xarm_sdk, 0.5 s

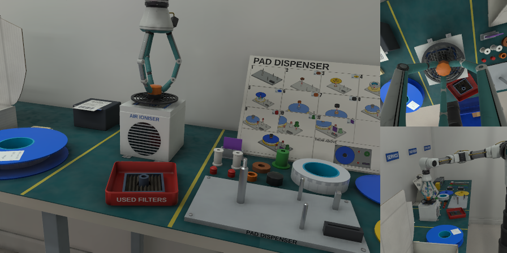R 647 -84 181, 0 0 -100, -71 -70 0, 31, tips 0 -22 199, 19 11 199, -20 11 199. Base. Camera -164 -382 362, 92 22 -32, 25 -97 6
arm.set_servo_cartesian([646.9, -83.6, 180.8, 180.0, -0.2, -45.5])
arm.set_gripper_position(152)
arm.move_thumb(0.0, -21.6, 198.7)
arm.move_index(18.7, 11.0, 198.9)
arm.move_middle(-19.9, 11.0, 198.9)
base.move(0.0, 0.0, 0.0)

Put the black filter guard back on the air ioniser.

arm.set_servo_cartesian([647.0, -83.7, 170.1, 180.0, 0.0, -62.9])
arm.set_gripper_position(77)
arm.move_thumb(0.0, -13.1, 196.8)
arm.move_index(7.6, 5.7, 195.7)
arm.move_middle(-6.7, 3.6, 194.3)
base.move(-0.1, -0.2, 0.0)
